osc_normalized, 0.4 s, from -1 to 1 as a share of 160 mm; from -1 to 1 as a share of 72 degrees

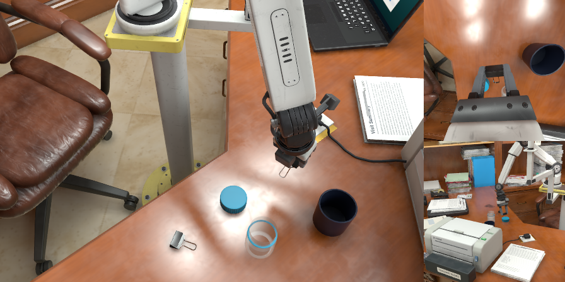R 348 325 124, -27 15 -95, 54 84 -2, 31. Camera 808 212 778, -59 -7 -80, -11 99 0

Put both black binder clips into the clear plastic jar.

[0.415, -0.174, 0.194, 0.197, 0.181, -0.280, 0.38]
